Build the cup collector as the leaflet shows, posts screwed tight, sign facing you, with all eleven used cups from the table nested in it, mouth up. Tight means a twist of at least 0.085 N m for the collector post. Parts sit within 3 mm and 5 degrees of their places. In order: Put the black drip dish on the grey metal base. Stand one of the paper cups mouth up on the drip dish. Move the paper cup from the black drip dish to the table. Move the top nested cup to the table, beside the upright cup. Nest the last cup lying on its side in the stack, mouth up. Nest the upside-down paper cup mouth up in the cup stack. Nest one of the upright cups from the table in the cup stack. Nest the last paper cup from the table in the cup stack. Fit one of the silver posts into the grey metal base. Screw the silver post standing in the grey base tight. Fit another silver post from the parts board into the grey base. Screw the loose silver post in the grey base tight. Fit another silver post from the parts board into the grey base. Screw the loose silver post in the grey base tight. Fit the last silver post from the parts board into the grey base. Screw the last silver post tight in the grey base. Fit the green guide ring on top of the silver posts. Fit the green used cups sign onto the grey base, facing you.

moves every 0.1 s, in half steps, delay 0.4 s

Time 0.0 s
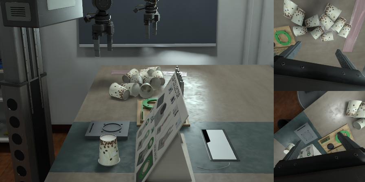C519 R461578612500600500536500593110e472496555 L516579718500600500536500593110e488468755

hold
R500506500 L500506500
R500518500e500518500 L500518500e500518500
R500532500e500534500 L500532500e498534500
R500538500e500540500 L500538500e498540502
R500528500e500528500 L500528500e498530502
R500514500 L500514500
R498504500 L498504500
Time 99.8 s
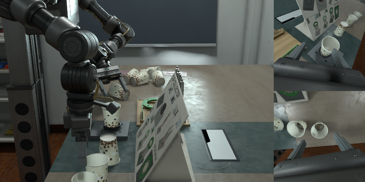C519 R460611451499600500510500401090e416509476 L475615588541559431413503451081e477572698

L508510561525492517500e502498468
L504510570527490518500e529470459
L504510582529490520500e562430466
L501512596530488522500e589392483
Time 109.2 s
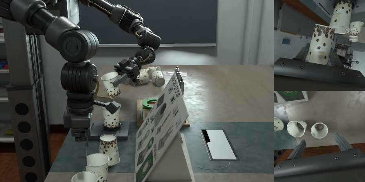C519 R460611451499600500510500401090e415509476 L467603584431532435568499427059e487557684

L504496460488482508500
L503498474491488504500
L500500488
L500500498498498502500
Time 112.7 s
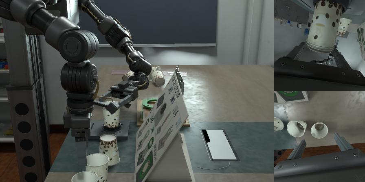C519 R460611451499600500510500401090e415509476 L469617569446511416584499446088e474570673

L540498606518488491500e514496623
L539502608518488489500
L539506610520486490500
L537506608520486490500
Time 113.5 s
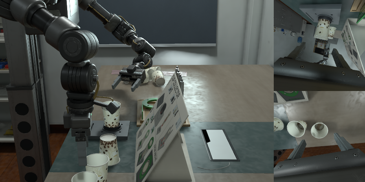C519 R460611451499600500510500401090e416509476 L482614604461535414591499459084e478570718

L539506610522486492500
L538506612524486495500
L538506612524486495500e490454569
L539506610524486495500
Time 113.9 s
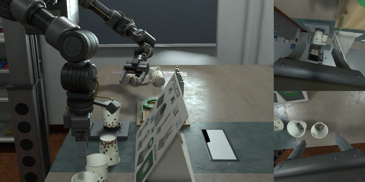C519 R460611451499600500510500401090e415509476 L490615626472550418595499467080e476563736

L538508612524486495500
L536508613523488497500
L536508612525488497500
L538508614525486497500
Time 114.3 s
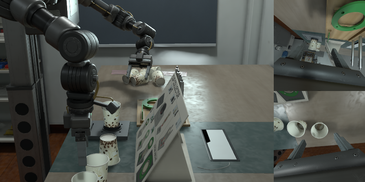C519 R460611451499600500510500401090e415509476 L497616646481562424597500476080e474557747

L538510614525486497500
L538510614525486497500
L538510614525486499500
L536510613525486499500e495466524
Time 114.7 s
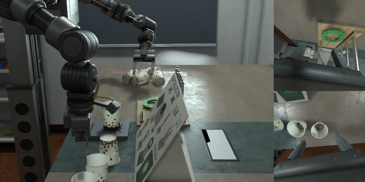C519 R460611451499600500510500401090e416509476 L504618669490574434599500485080e471549759

L536512613525486499500e496464522
L536512613525486499500
L536512613524486501500
L536512613524486501500
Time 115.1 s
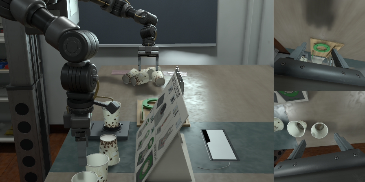C519 R460611451499600500510500401090e416509476 L513620695498586449600500496080e468541767

L535516609524486501500
L531522598522488502500
L525530579518490502500
L519534555514492501500
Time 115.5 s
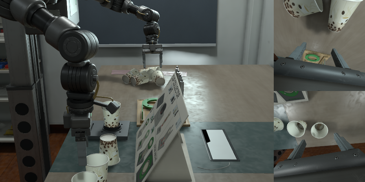C519 R460611451499600500510500401090e416509476 L520622718502593464600500506080e468535769

L510536529
L506528509
L502516500502500500500
hold
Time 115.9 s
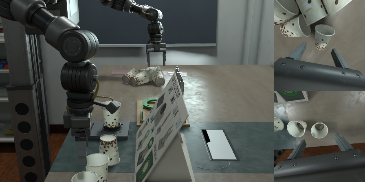C519 R460611451499600500510500401090e416509476 L526627737504597477599500514080e470535767

hold
hold
L500506500
L500516498
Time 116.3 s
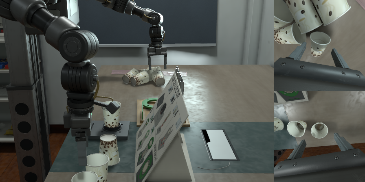C519 R460611451499600500510500401090e416509476 L527632739503598479599500515080e471537765

L499528494
L500538490500498500497
L502546490
L502548490
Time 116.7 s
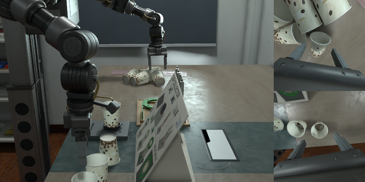C519 R460611451499600500510500401090e416509476 L527632739503598480599500515080e472537765

L502540492500500498496
L502530492
L499520496500500500497
L499512496500500500500
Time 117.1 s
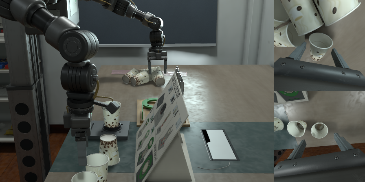C519 R460611451499600500510500401090e416509476 L527641737503598480599500516077e473543760

hold
L502502500
hold
L500500500500500500497
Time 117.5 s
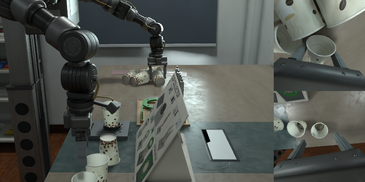C519 R460611451499600500510500401090e416509476 L527646736503598480599500516072e474545758

L500500500500500500496
hold
hold
L500500500500500500497
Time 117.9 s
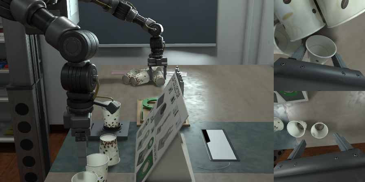C519 R460611451499600500510500401090e416509476 L528647735504598480599500516072e474546758

L500500500500500500496
hold
hold
hold
hold
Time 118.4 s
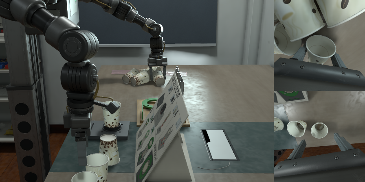C519 R460611451499600500510500401090e416509476 L528647735504598480599500516067e474546758

L500500502500500500497
L500500502500500500496
hold
hold
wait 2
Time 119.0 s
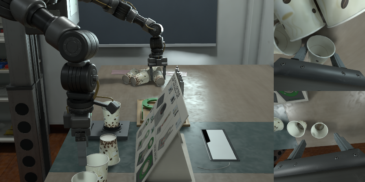C519 R460611451499600500510500401090e416509476 L528647735504598480599500516064e474546758

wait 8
L500494500
L500484500
L500466500
L500452500
L500446500
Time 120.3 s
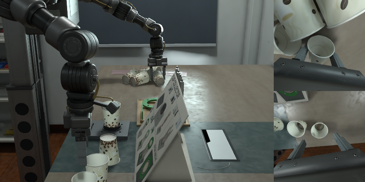C519 R460611451499600500510500401090e416509476 L528647736503598480599500516061e474546758

L498448500
L500458500
L500474500
L500488500
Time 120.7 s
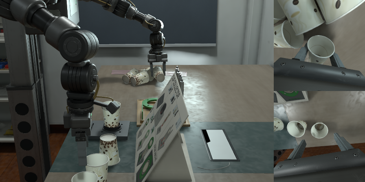C519 R460611451499600500510500401090e416509476 L528638736504598480599500516061e473541762

hold
hold
hold
L501498494500504500500e507492497
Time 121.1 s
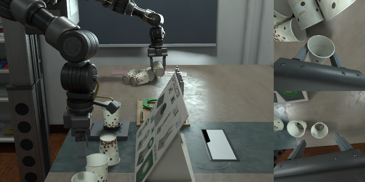C519 R460611451499600500510500401090e416509476 L528632735504598480599500516061e472538764

L501494486500510500500
L504486470500518500500
L506482458502526500500
L509476447502532500500
L508474440502538500500
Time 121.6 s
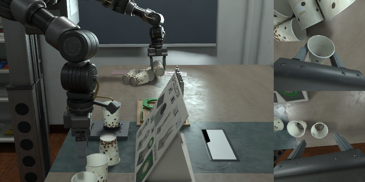C519 R460611451499600500510500401090e416509476 L528632735503598480599500515061e472538764

L509474436502540500500
L509474436504540499500
L508474438504538499500
L507474438504540499500
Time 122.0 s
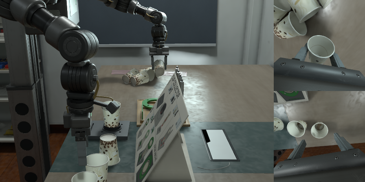C519 R460611451499600500510500401090e415509476 L529629728500598480600500498061e477535760

L507476436504540499500e536472452
L509476435505540497500e539464449
L509476435505540497500e536466446
L507476434505538497500e532474445
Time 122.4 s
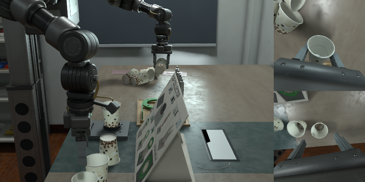C519 R460611451499600500510500401090e415509476 L531623715495598483596500471061e484532752

L505478434507538495500e530468443
L505480436507538495500e528466440
L505482436505540495500e527472440
L505482436506540493500
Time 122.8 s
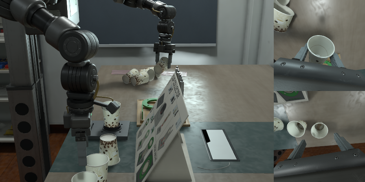C519 R460611451499600500510500401090e415509476 L532618702493599488584499445061e492526742

L503482433506538493500
L503482433506538491500
L501484433504538491500
L499486433504538489500
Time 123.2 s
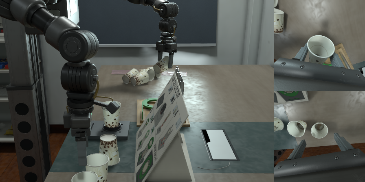C519 R460611451499600500510500401090e415509476 L534614687494600495563500422061e499519727

L499488433504538489500
L499488433502538488500
L496488432502538488500
L494490431501538486500
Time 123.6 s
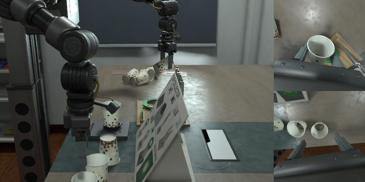C519 R460611451499600500510500401090e415509476 L534611675499600499543500410061e501517719

L490492431501538484500
L488494430499536484500
L485494432499536484500
L484494429497536483500
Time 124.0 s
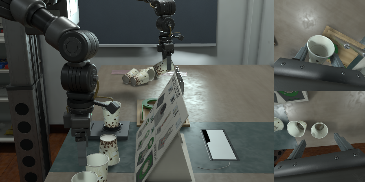C519 R460611451499600500510500401090e415509476 L534608659508600501514500401061e503514707

L482496429495536483500
L478498430495534483500
L474498429494534480500
L470498428492534480500
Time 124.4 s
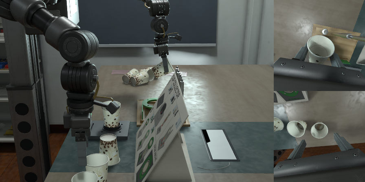C519 R460611451499600500510500401090e415509476 L531607645520598497487500401061e503513699

L466498428490534480500
L463498429489532482500
L459496428488532481500
L454496427486532479500
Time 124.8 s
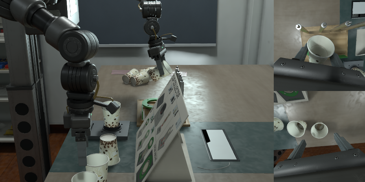C519 R460611451499600500510500401090e415509476 L528606632529595489466500406061e503513694

L449496428484530478500
L443496427482530480500
L441496429480528480500
L437496428478528479500
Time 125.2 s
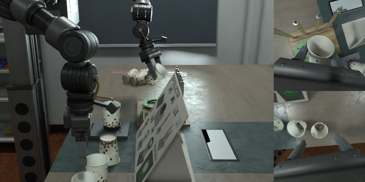C519 R460611451499600500510500401090e415509476 L519606616538588473443499418061e502516689

L433494429476526479500e491530482
L427494428473524480500e488546487
L423492427471522480500e484574501
L419492428469520481500e474594499
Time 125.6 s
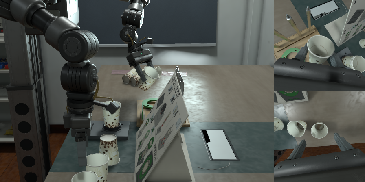C519 R460611451499600500510500401090e415509476 L509605602543579456429500430061e501520686

L416492430469518481500e464598485
L418492432467514481500e454596466
L423492439469512481500e445594458
L433490448471508484500e441588461
